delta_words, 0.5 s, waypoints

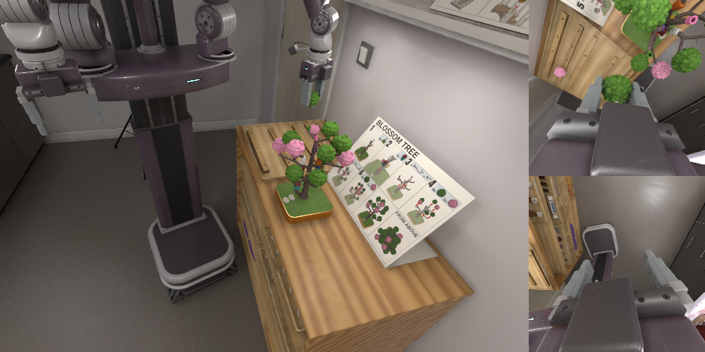R -396 314 520, 0 100 0, -87 0 -50, 94. L 176 366 831, 3 100 3, -75 4 -66, 49. Base. Camera 701, 4 65 76, 100 -6 0

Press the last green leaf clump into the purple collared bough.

R right 0 tipaway 0 L left 2 up 16 near 75 tipnear 1 cw 2 close 10 B500500500
